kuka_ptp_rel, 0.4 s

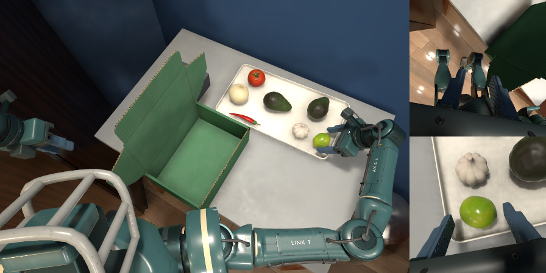R joints 88 100 -93 69 -53 82 -86, 337 -620 43, 37 44 -82, 77 -64 0, 72. L joints 134 43 -81 108 -46 95 -106, 312 104 334, 9 -28 -95, -8 -96 28, 36. Torso joints 310. Base. Camera -13 -271 946, 43 4 -90, -12 -99 -10

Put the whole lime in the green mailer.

R: PTP_REL {A1 -1.39, A2 -0.66, A3 -2.25, A4 1.61, A5 1.51, A6 -3.88, A7 -0.21}
R: GRIP(66.4)
